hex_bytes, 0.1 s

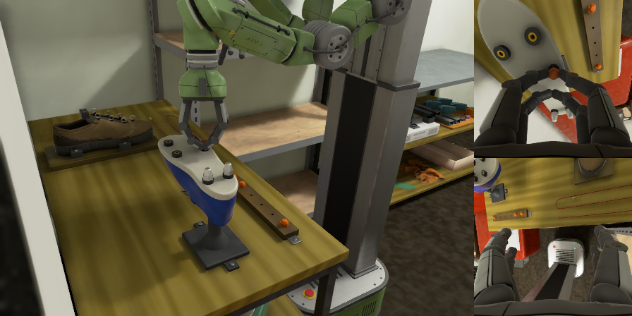R -29 270 1168, -18 87 -45, -44 34 83, 126, tips 18 -74 147, 18 74 147, -18 74 147, -18 -74 147. L -62 343 717, 1 98 -18, 100 0 8, 11, tips 19 14 146, 18 -13 146, -18 -7 143, -18 4 143. Base. Camera 538, 1 47 88, 100 -2 0

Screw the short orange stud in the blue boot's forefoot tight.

8008008008008008000008008008008008008008008008008008008008097D5803871804A7BFFF800800800800800800800800800800800800800800800
